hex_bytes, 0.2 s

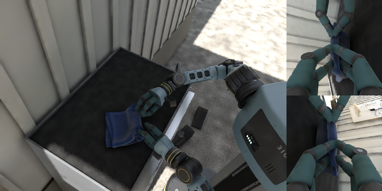R 63 719 488, -70 18 -69, -27 -96 3, 0, tips 19 -3 131, 19 6 133, -19 6 131, -19 -13 130. L 80 719 405, -66 14 74, 26 96 5, 0, tips 19 2 131, 19 -6 133, -19 -4 130, -19 15 130. Camera 793, 8 78 62, 99 -10 0

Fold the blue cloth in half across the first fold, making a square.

8007AC7ED8227F881FFFF8008008008008008008008008008008008008128557EF7E68077D3FFF800800800800800800800800800800800800
